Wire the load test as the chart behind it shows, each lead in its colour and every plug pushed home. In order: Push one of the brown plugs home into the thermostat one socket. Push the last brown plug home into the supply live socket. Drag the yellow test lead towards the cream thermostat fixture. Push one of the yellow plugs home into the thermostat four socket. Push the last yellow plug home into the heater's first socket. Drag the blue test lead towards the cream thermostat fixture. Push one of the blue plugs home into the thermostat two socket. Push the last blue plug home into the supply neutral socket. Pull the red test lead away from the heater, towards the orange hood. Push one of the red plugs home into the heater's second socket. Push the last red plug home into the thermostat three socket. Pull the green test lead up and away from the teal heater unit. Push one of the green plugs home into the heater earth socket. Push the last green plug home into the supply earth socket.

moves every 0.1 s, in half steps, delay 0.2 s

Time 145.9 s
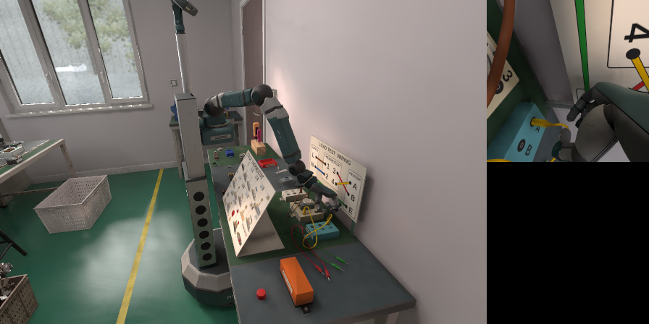C523 R583646446502574432600494497006t517532605i518562606m506543574e518532512

R477470596510496500500
R475488615510494500500
R475498623510492500500
R474502625512492499500i500501500
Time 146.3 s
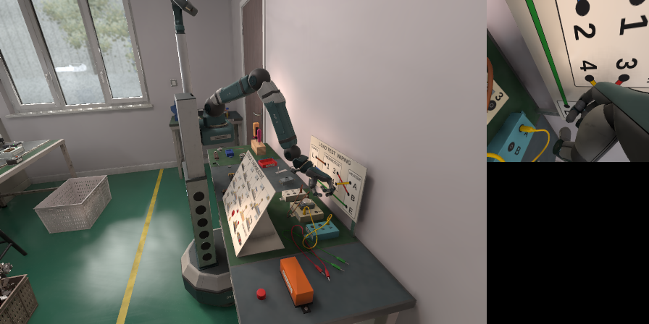C523 R579635460504576435600494498005t518532606i518562607m506543574e515517519

R474502627513490501500
R475504629513488501500
R477504629513488501500
R477504629513486501500
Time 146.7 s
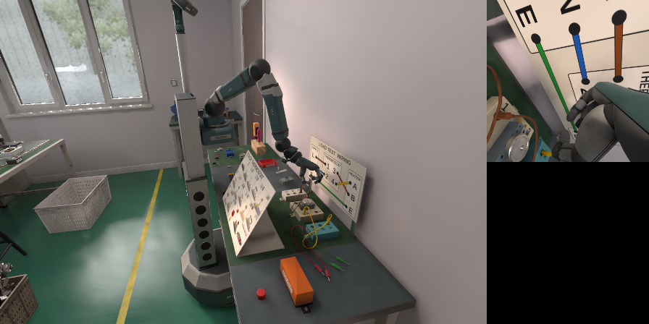C523 R574634486508581442600493505008t517530607i518563608m506543575e517508528

R477504629511484504500
R477504631511482504500
R479504630513482503500
R477506633513480503500
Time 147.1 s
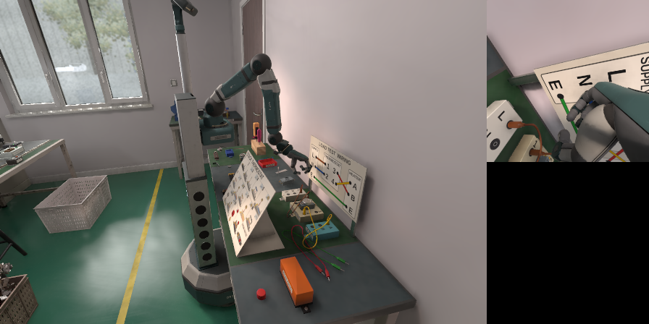C523 R569635514513586450599494514008t517530607i518564608m506543575e519503540

R478508635511478504500
R478510636511476504500
R481512638511476504500
R481516638512474506500
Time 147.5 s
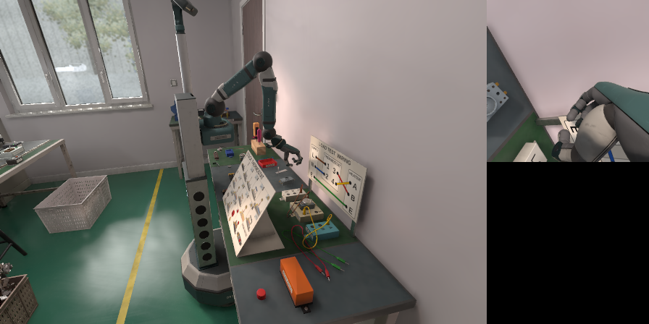C523 R565636538517589458596494526008t517530607i518564608m506543575e521501553

R481516640510472506500
R482518642510472506500
R482520644510472508500
R480522644508472508500
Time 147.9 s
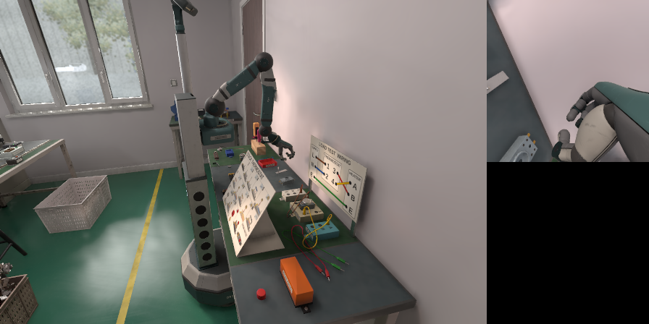C523 R560639570521593469589495545008t517530607i518564608m506543575e524502570

R480520644508472508500
R481520646508472508500
R479520647508474508500
R478520645506476509500
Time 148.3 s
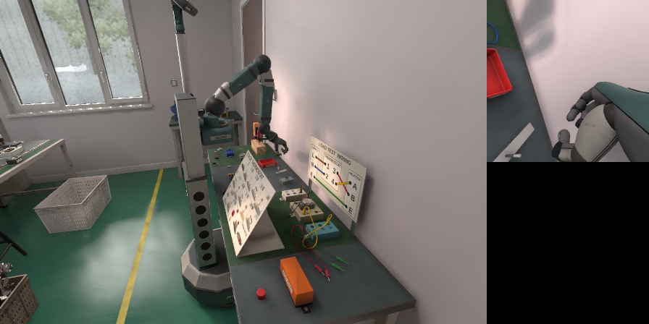C523 R557642595521595478580496560008t517530607i518564608m506543575e522504589

R478520645506478509500
R478522645504478509500
R479524638504482509500
R478540608504486507500
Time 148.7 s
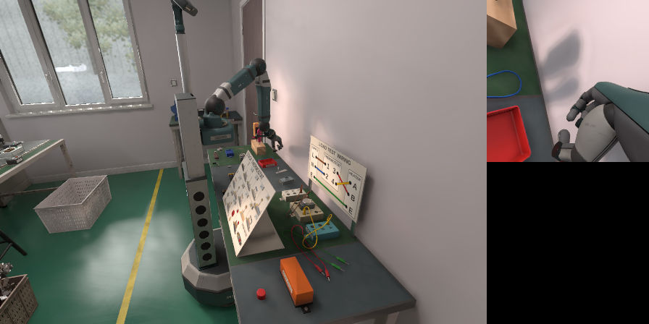C523 R553647629518597486566498575008t517530607i518564608m506543575e517508606

R480554572503490503500
R483554541502492501500
R487542522
R492524508
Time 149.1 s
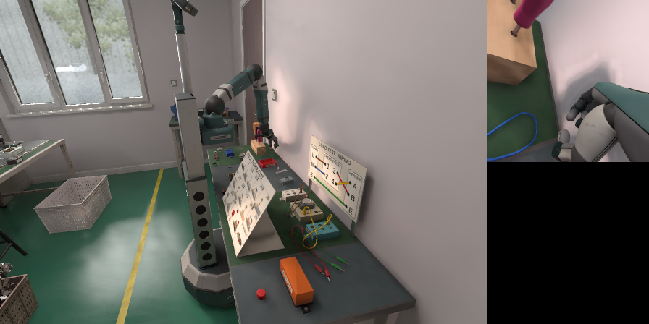C523 R549655651514598489558500582008t517530607i518564608m506543575e514516618

hold
hold
hold
hold
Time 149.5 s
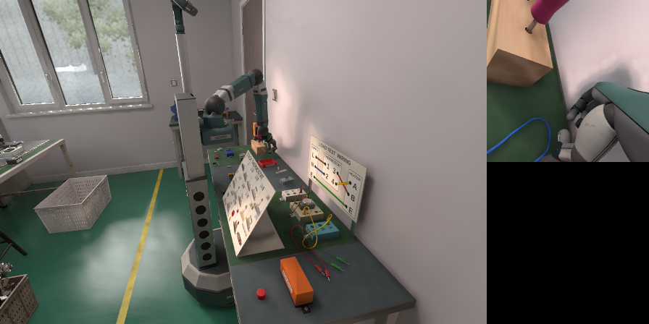C523 R547661654514599490556500583008t517530607i518564608m506543575e515522621

hold
R502500501
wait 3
R493516506500498500500
R489532513500496500500
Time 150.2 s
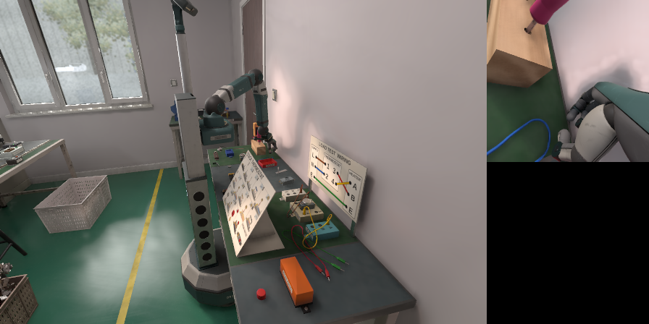C523 R547661654514599490556500583008t517530607i518564608m506543575e514522621

R487540515500494500500
R491538512
R493534506500498500500
R497526503
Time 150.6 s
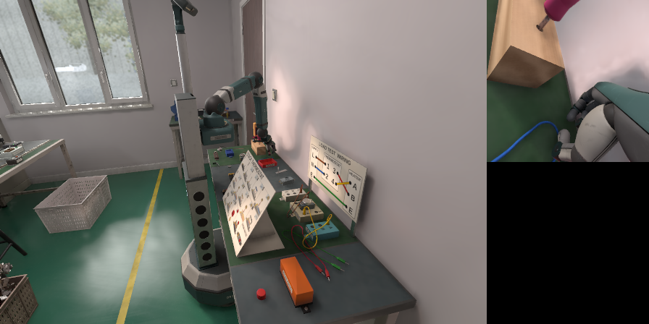C523 R545667656515598491554500584008t517530607i518564608m506543575e515527624

R499514502
hold
hold
Rt500505500i500496501
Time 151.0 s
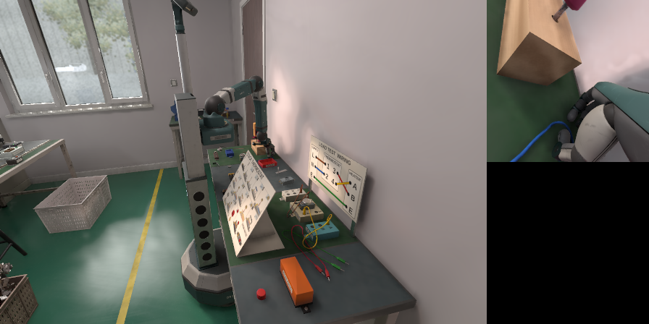C523 R545672657515599491553500585008t517530606i518563607m506543575e515532626

hold
hold
Ri501496501
Rt500502500i500496501
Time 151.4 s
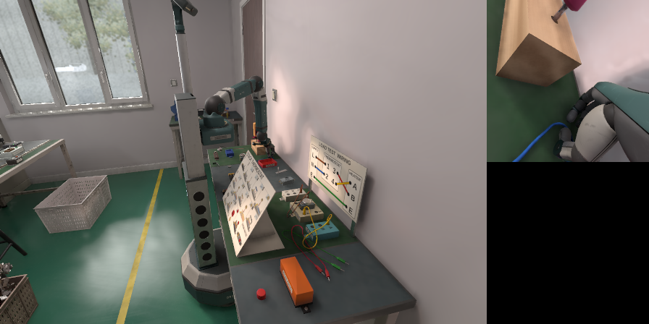C523 R545671657515599491554499584003t517534606i518561607m506543575e515532626

Rt500497500i500496501
Ri500495500
hold
Ri501495500
hold
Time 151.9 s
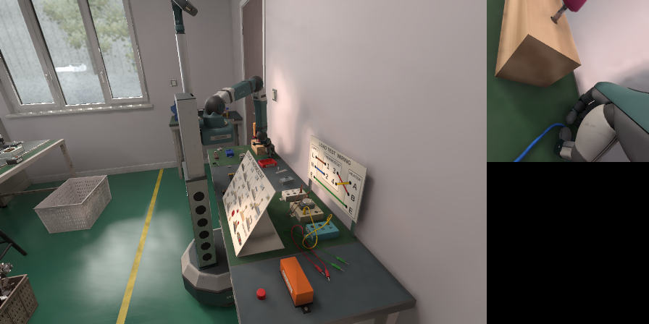C523 R545671658515599491553499585002t517533606i518557608m506543575e515532626

Ri501496500
Ri500496500
Rt501502500i500499500m500500499
Rt501504499i500498499m500500498
Rt501506498i501496498m500500497
Rt501506497i501495498m500500497
Rm500500497
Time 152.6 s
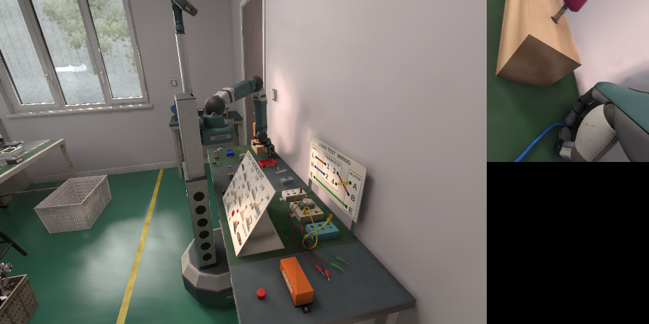C523 R545671658515599491553499585000t518534606i519554607m506543574e515532626

R499504496t500503499i500497500m500500497
Rm500500497
Rm500500497
Rt500504499i500496499m500500497
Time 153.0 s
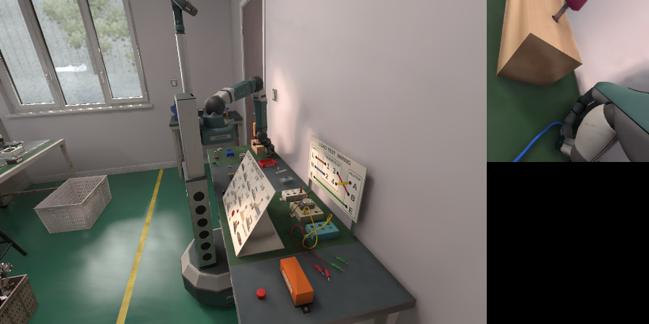C523 R545672657515599491553500585000t518538605i520551606m507544570e515532626

Rm500500497
Rm500500497
Rm500500497
Ri501495498m500501498
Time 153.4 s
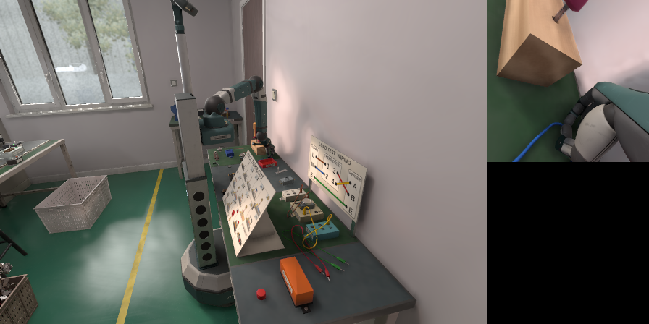C523 R545672657515599491553500585000t518538605i519551606m507544566e515532626

Rm500501498
Rt500504498
Rt500505498
hold
hold
